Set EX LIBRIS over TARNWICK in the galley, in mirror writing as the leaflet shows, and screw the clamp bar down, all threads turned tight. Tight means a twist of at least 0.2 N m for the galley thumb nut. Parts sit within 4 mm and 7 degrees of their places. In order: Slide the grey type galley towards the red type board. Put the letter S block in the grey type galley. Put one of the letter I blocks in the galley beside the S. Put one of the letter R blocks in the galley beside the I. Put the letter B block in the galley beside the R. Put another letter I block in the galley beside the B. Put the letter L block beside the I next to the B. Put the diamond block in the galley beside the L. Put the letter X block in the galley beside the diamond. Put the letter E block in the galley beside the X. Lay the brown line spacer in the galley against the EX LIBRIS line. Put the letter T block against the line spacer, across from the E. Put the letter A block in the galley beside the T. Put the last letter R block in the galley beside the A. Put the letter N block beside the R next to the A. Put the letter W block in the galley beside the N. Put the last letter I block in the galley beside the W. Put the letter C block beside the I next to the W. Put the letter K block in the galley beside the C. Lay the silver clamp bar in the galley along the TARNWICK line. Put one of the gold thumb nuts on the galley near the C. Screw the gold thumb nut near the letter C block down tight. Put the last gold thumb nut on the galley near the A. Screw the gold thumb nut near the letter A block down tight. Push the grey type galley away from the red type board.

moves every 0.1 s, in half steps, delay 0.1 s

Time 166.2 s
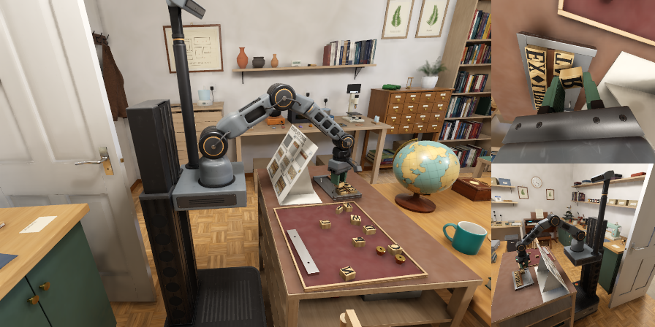C522 R603627494500600499407500463033e534530485

R506528536502534500500
R503538516500516500500
R501534504
R502524500
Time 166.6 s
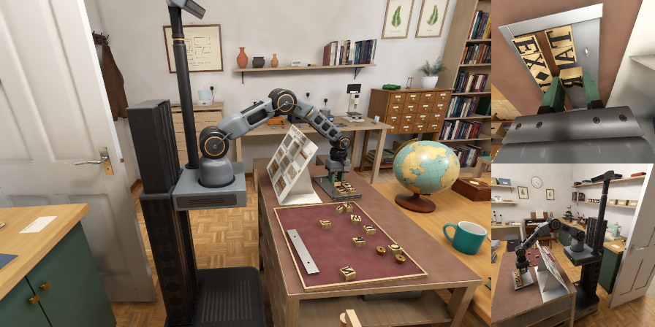C522 R604633501500600500401499485033e536534487

R506514497
R507510493
R509508491
R507508493
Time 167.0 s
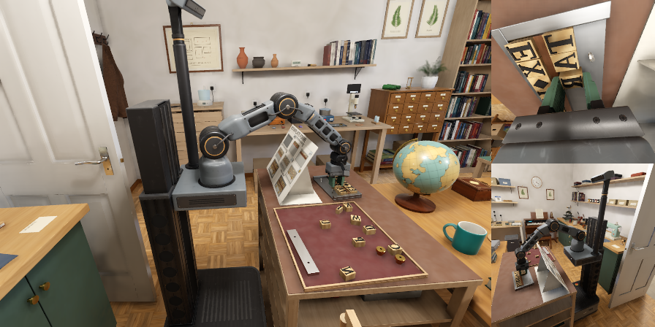C522 R605637500500600500401500485033e537537487

R505506495
R504504497
R502502500
R500502502500500498510
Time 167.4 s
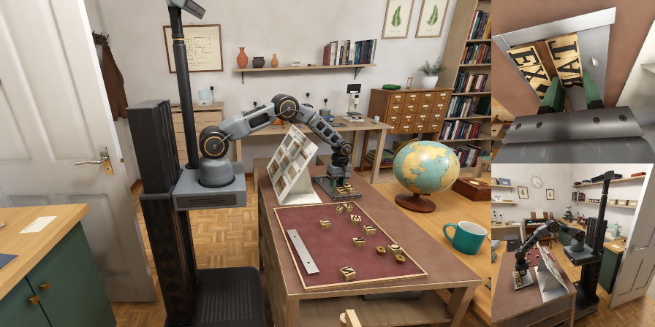C522 R606638499499600500401499485033e538539487

R500500502500500498504
hold
hold
hold
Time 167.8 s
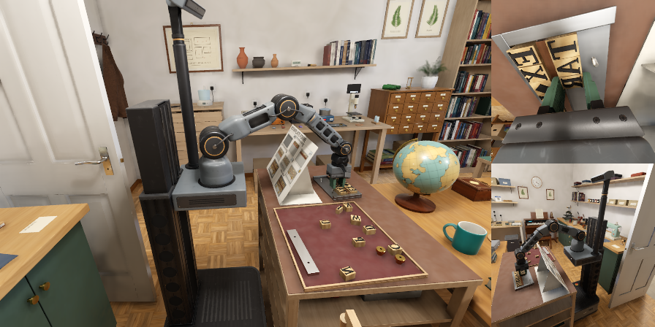C522 R606638499500600500401500486036e538539487

hold
hold
hold
R498486500
